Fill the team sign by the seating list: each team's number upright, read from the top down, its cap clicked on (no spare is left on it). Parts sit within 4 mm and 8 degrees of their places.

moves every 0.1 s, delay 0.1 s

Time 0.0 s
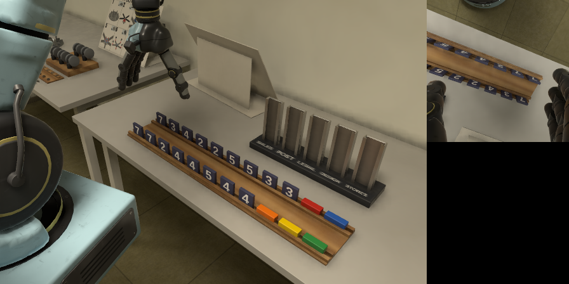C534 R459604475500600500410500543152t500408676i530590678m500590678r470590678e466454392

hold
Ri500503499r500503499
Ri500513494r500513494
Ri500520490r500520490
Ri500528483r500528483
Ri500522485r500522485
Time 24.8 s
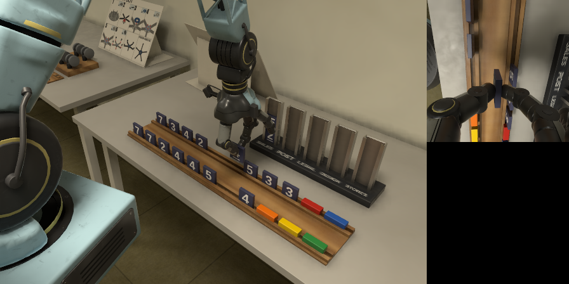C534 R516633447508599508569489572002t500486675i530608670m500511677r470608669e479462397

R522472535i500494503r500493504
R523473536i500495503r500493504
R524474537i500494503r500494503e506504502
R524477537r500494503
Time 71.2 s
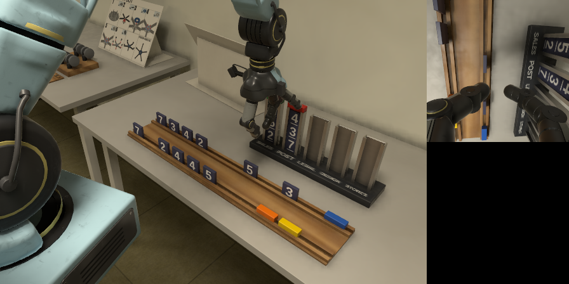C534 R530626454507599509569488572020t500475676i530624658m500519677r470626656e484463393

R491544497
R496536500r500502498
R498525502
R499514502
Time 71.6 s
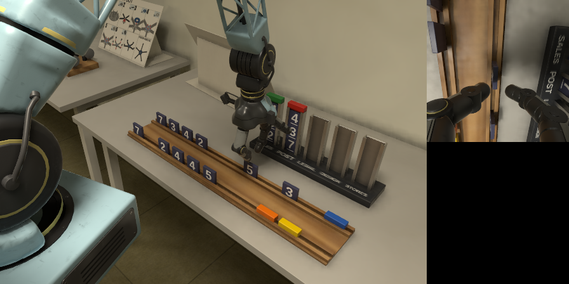C534 R526644452507599509569489572022t500476676i530625657m500521678r470623659e488472402

hold
R500501500
hold
hold
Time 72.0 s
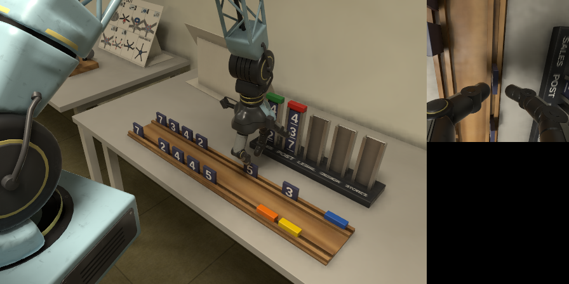C534 R526646453507599509568488572022t500476676i530625657m500521678r470623659e490474405

R499510499t500502500m500498500r500502498
R498520499t500504499i500498502m500493498r500501499
R499521500t500501500i500500501m500499500r500502498
R500516500t500503500m500497500
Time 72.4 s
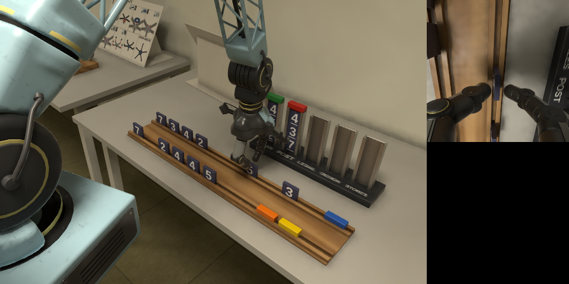C534 R526652453507599509568489572016t500478675i530624657m500518677r470622659e491477407

R500508500500501499500t500504501m500497501
hold
R500500500500500500500t500504500m500495500
Rt500505500m500495500
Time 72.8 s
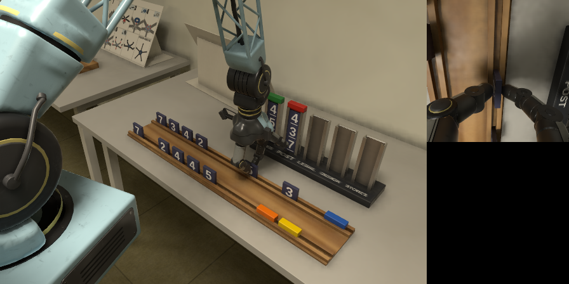C534 R525655453508599509569488571010t500482676i530625657m500515678r470622659e492480410

R500500499t500505500m500495500
R499498500t500502499m500496498
R500493500t500511495i500497502m500482491r500499500
R500486499t500519490i500493506m500470483r500496503
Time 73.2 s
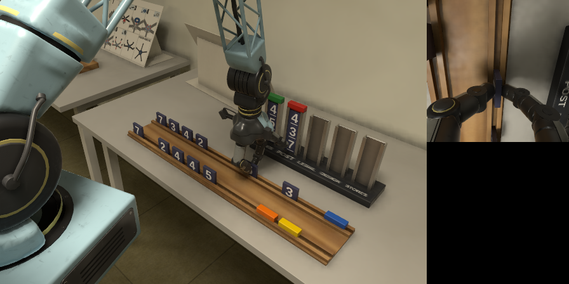C534 R525654453508599509569488572005t500484676i530624657m500513678r470622659e492480409

R499476495t500523488i500493506m500466480r500493505
R499467492i500492506r500494504
R503458491i500492506m500466481r500496503
R508452491i500492506r500499501
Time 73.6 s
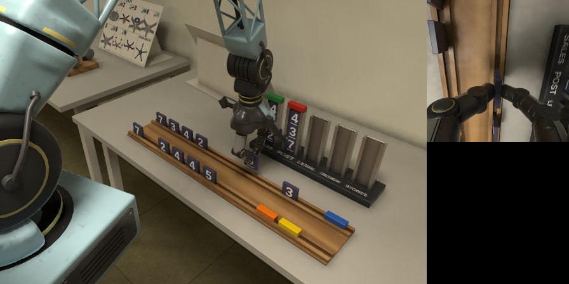C534 R525643450508599509569488572002t500486675i530615665m500511677r470609670e488473404

R516452495i500492505
R525455501i500492505r500501499
R534462507i500493504
R540468511i500493504
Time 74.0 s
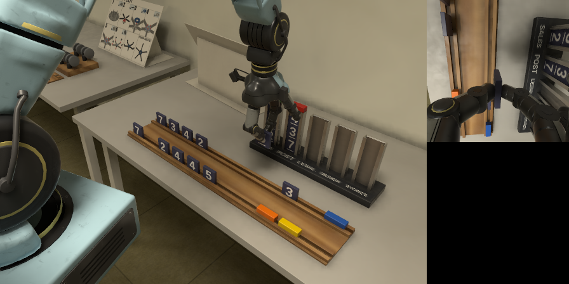C534 R534622449508599509569488572002t500486675i530606671m500511677r470608670e484461391

R544475515i500494503r500497502
R547481518i500495502r500495503
R547486519i500496502
R547488520i500496502r500498501
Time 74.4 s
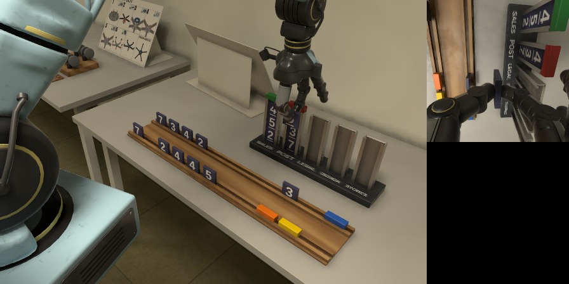C534 R553612456507599508569489572002t500486675i530598675m500511677r470605672e490463388

R543491519r500498501
R537494517
R527496513
R518497509i500499500r500498501
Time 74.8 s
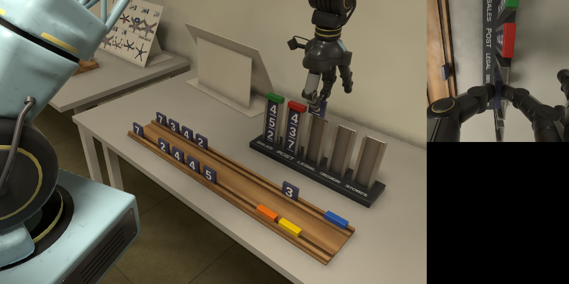C534 R571609464507599508569489572002t500486675i530596676m500511677r470603673e499471392

R509498504
hold
hold
Rr500498501
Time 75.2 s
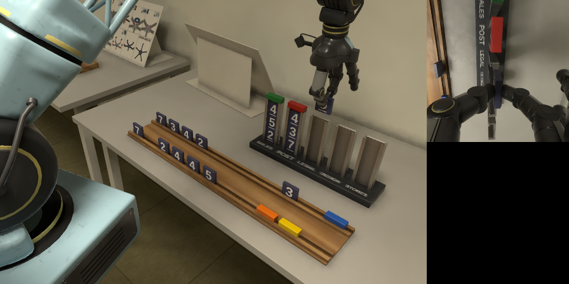C534 R574608465508599508569489572002t500486675i530595676m500511677r470601674e501473393

R499501500
R499507500
R498514501
R498517501
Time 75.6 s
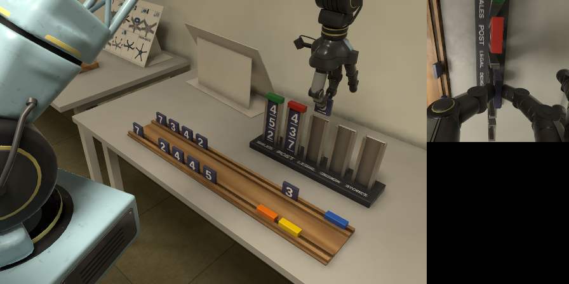C534 R574610466508599509569488572002t500486675i530595676m500511677r470600675e501474393

R499516500t500517492m500474486r500499500
R500516500t500506498m500490497
R500516500t500499500m500500501r500501500
R500511500m500501500
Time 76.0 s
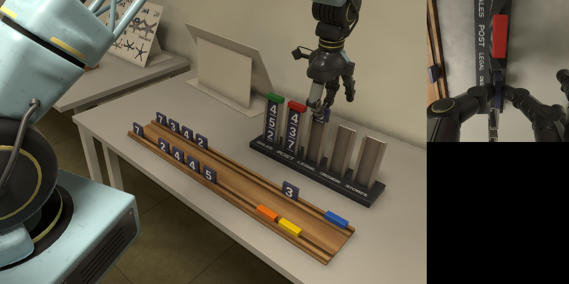C534 R573618466508599508569489572004t500485675i530595676m500512678r470598675e503477395

Rt500499499
Rm500500499
Rt500498499m500502499r500499500
Rt500493500i500510495m500507499r500508495
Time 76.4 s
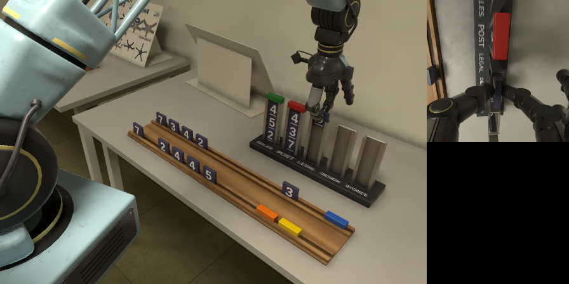C534 R573619466508599509569488572007t500483675i530595676m500514678r470600675e504478396

Rt500492501i500517491m500509500r500516489
Rt500495501i500517490m500506501r500518487
Ri500516489r500514490
Ri500514489r500511492
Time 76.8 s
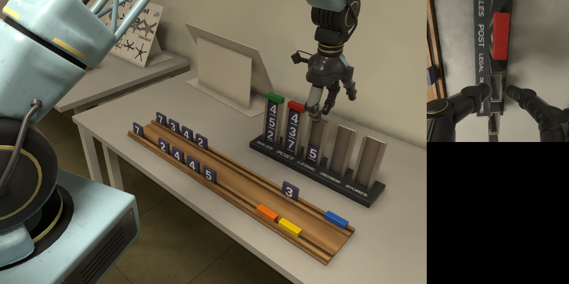C534 R573619466508599509569488572022t500477675i530611667m500521678r470615664e504478396

R500496500i500511492r500507495
R500491500i500507495r500503497
R492486499e495490492
R480483498e488484491
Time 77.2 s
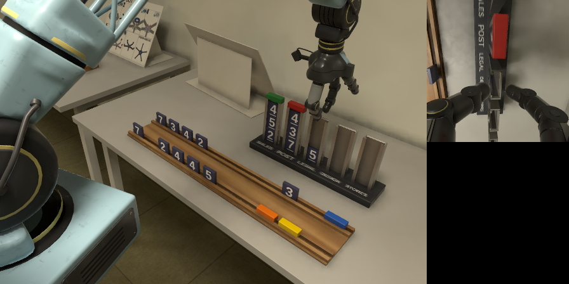C534 R573617466508599509569488572022t500476676i530624657m500522678r470623658e503477396

R466485498r500501499e479479494
R454490499
R447497500
R446502500
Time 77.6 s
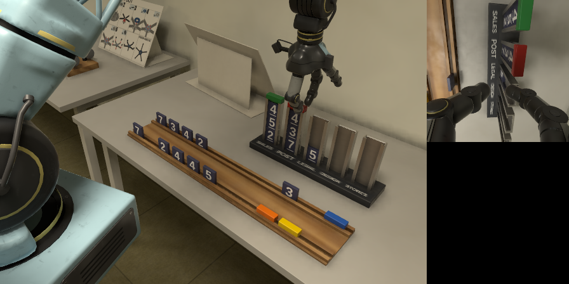C534 R557611465508599509569488572022t500476676i530624657m500522678r470624657e495469393

R447506503
R448509505
R448513507i500500499
R449516509
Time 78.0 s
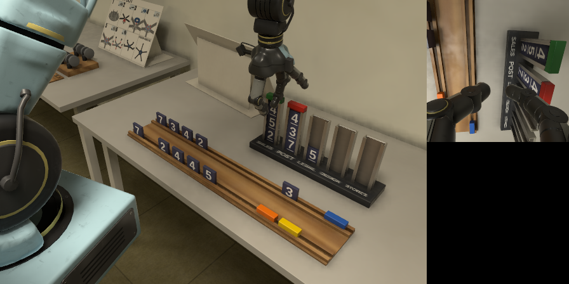C534 R534615467508599509569488572022t500476676i530624657m500522678r470624657e483463394

R452518511i500501499
R454521513i500503497
R455525516i500503497
R457527519i500505496
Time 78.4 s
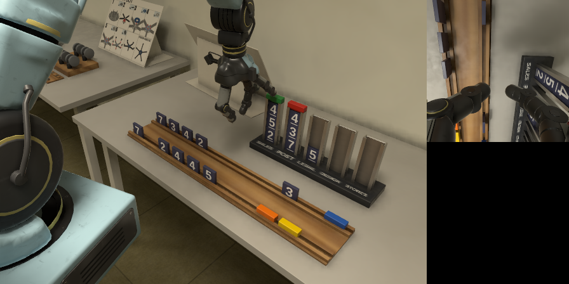C534 R513623472508599509569488572022t500476676i530621660m500522678r470624657e474463401

R461530521i500503497
R465532522
R470531523i500504496
R475529522
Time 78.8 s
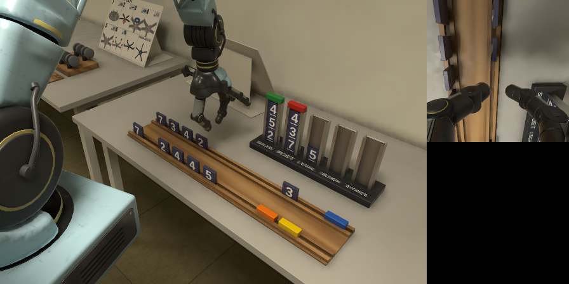C534 R497637481508599508569489572022t500476676i530620661m500522678r470624657e466470414

R482524518i500505496
R489517514i500505496
R494509508
R498503503i500501499
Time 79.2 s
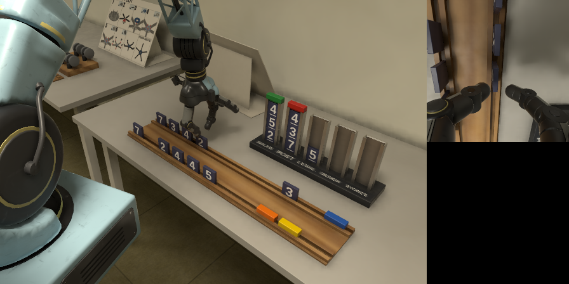C534 R490646488508599508569489572022t500476676i530624658m500522678r470624657e462479424

Ri500501499
hold
hold
R500506499m500499500
R499516499t500506498i500500499m500491497r500498502
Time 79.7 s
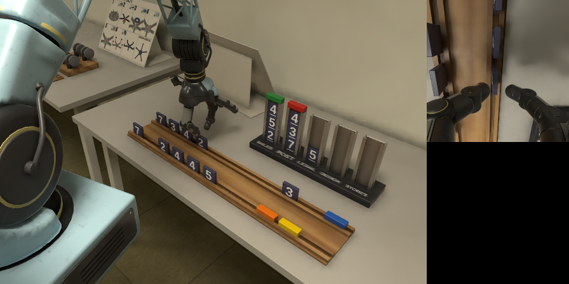C534 R489646488508599509569488572022t500476676i530623658m500522678r470624657e462480425

R499521499t500501500i500502498m500498500r500501500
R499518500t500504500i500502498m500497500
R500511499m500498501
R500504500501500500500t500503501
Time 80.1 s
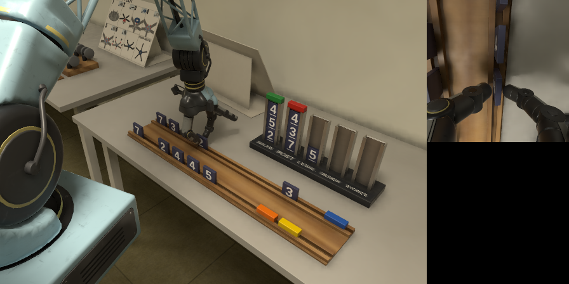C534 R489654488508599508569489572015t500479675i530621660m500518678r470624657e463485428

Rt500504501m500496501
Rt500504500m500496500
Rt500505500m500495500
Rt500505500m500495500
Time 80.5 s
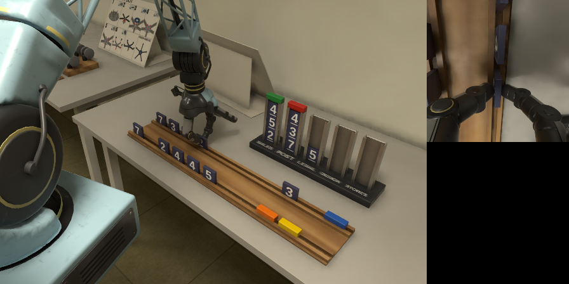C534 R489655488508599509569488572007t500483676i530621660m500514678r470624658e463485429

R500496500t500507497i500502498m500488495r500499500
R500490500t500515493i500499501m500475487r500496503
R502480498t500523487i500495504m500464478r500493506
R504471496i500492506r500493505
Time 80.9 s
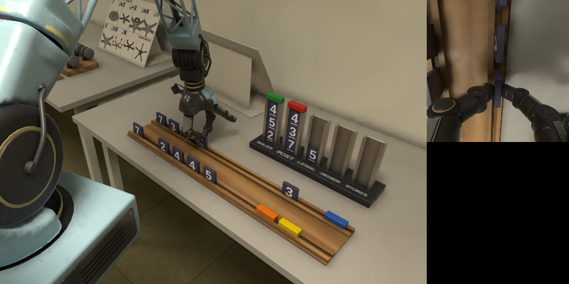C534 R489652488508599509569488572003t500485676i530620661m500511678r470617663e463484428

R510464492t500523488i500492506m500465479r500495504
R516460488i500492506r500495503
R523459486i500492505r500493504
R528462485i500494504r500496503
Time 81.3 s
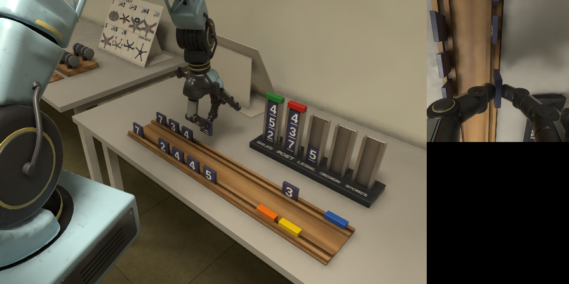C534 R494636484508599510569488572002t500486675i530611668m500511678r470610669e463473418

R534467484
R538471483i500496502
R540474483i500497501
R542478483
